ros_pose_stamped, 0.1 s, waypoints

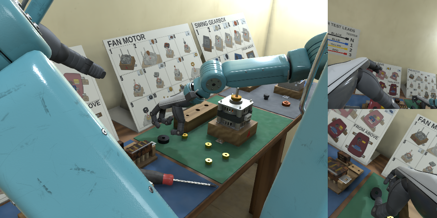R 546 -50 26, -1 26 -97, 100 4 0, 28, tips 16 17 106, 16 76 108, 7 44 74. L 357 351 373, 32 -80 -50, -95 -30 -13, 96, tips 15 12 123, 21 -106 124, 4 -106 125. Base. Camera 6 528 484, 62 -65 -43, -72 -69 2
right_pose: {position: {x: 0.5456, y: -0.0496, z: 0.0259}, orientation: {x: -0.686, y: -0.716, z: -0.090, w: 0.094}}
right_gripper: {position: 0.0277}
right_thumb: {thumb_x: 0.0163, thumb_y: 0.0173, thumb_z: 0.1064}
right_index: {index_x: 0.0164, index_y: 0.0765, index_z: 0.1075}
right_middle: {middle_x: 0.0066, middle_y: 0.0437, middle_z: 0.0743}
left_pose: {position: {x: 0.3570, y: 0.3511, z: 0.3726}, orientation: {x: 0.680, y: -0.537, z: 0.433, w: 0.249}}
left_gripper: {position: 0.0960}
left_thumb: {thumb_x: 0.0151, thumb_y: 0.0119, thumb_z: 0.1231}
left_index: {index_x: 0.0212, index_y: -0.1056, index_z: 0.1243}
left_middle: {middle_x: 0.0041, middle_y: -0.1061, middle_z: 0.1253}
base: {forward: 0.0000, left: 0.0000, turn_left: 0.000}

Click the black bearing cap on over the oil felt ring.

right_pose: {position: {x: 0.5457, y: -0.0411, z: -0.0001}, orientation: {x: -0.686, y: -0.715, z: -0.091, w: 0.096}}
right_thumb: {thumb_x: 0.0162, thumb_y: 0.0169, thumb_z: 0.1061}
right_middle: {middle_x: 0.0066, middle_y: 0.0437, middle_z: 0.0744}
left_pose: {position: {x: 0.3571, y: 0.3514, z: 0.3725}, orientation: {x: 0.680, y: -0.537, z: 0.433, w: 0.249}}
base: {forward: 0.0003, left: 0.0001, turn_left: 0.000}
